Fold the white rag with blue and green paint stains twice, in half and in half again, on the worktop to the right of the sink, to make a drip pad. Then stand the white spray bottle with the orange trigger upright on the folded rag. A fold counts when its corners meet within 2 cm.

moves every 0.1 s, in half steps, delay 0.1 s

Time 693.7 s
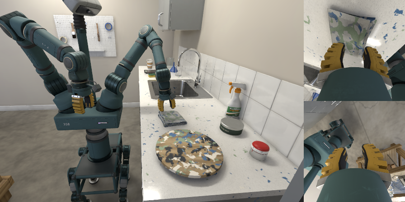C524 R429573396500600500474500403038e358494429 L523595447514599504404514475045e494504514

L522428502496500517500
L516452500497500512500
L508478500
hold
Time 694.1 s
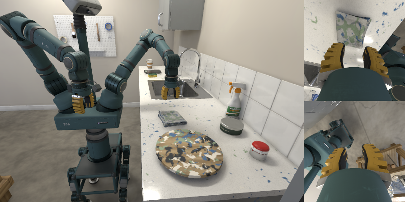C524 R429573396500600500474500403038e358494429 L527580447501600500403501475045e495508522

hold
hold
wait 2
L499502498
hold
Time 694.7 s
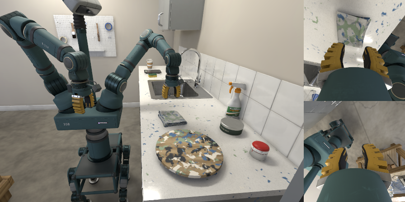C524 R429573396500600500474500403038e358494429 L527579447500600500403500475045e495509522

hold
hold
L497522487500500500485
L492550473e519494464
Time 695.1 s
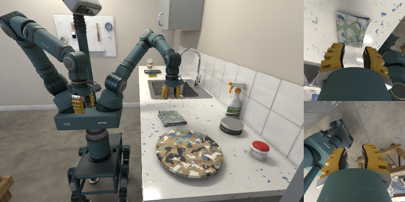C524 R429573396500600500474500403038e358494429 L527580447500600500403500475045e495508522

L487578455e530492439
L484592449e534492422
L484588457e533498426
L489574470
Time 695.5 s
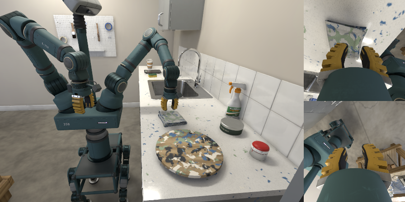C524 R429573396500600500474500403038e358494429 L524596438500600501403500475032e500507510

L495558486
L498552493
L499546496
L499540498
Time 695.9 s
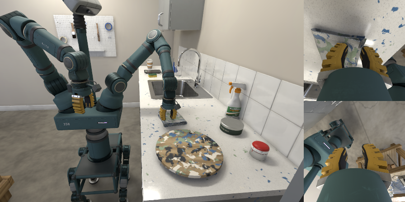C524 R429573396500600500474500403038e358494429 L523609435500600500403500475032e506509502

L500524500
hold
hold
hold
L500502500500500502490
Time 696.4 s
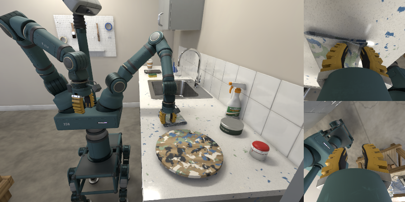C524 R429573396500600500474500403038e358494429 L523613435500600500403500475032e509512500

L500502500500500502490
L500500500500500500490
L500500500500500500490
L500500500500500500490
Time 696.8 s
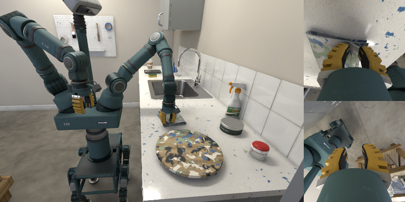C524 R429573396500600500474500403038e358494429 L523613435500600500403500475024e510512501

L500500500500500500490
L500500500500500500490
hold
L500500500500500500492
